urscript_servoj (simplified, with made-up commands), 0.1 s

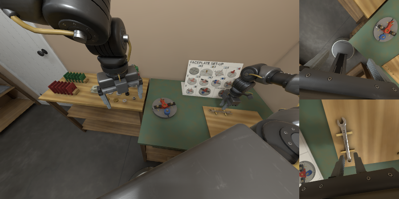R joints 89 91 -108 87 -72 1 24, 308 -690 98, 0 0 -100, -88 47 0, 27. L joints 138 -5 -106 106 -55 40 -153, 383 -45 389, 0 0 -100, 0 -100 0, 110. Torso joints 781. Base. Camera 121 -32 674, 60 -26 -76, -40 -92 0
right: servoj([1.5557, 1.5942, -1.8770, 1.5147, -1.2482, 0.0206, 0.4120])
right: rq_move(193)
left: servoj([2.4083, -0.0878, -1.8520, 1.8472, -0.9544, 0.7001, -2.6712])
left: rq_move(0)
set_torso([0.781])
set_base([0.000, 0.000, 0.0000])

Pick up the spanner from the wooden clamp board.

right: servoj([1.4787, 1.5732, -1.9287, 1.3691, -1.1279, 0.0900, 0.3486])
left: servoj([2.4081, -0.0888, -1.8532, 1.8453, -0.9546, 0.7009, -2.6726])
set_base([0.000, 0.000, -0.0004])
